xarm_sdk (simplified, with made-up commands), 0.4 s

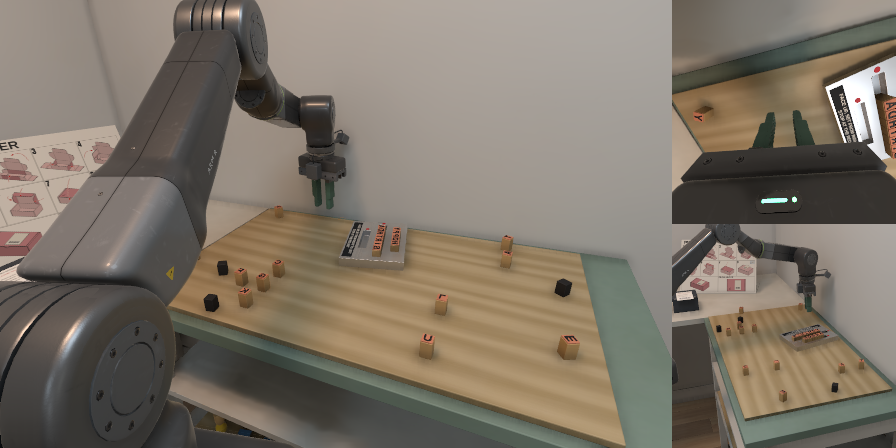R 792 -7 82, 6 1 -100, -36 -93 -4, 25. Camera -87 -232 423, 89 20 -41, 20 -98 -4
arm.set_servo_cartesian([791.7, -7.3, 82.1, -177.9, -3.0, -21.3])
arm.set_gripper_position(191)

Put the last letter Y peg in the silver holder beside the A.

arm.set_servo_cartesian([832.6, 102.8, 80.4, -176.3, -5.3, -36.6])
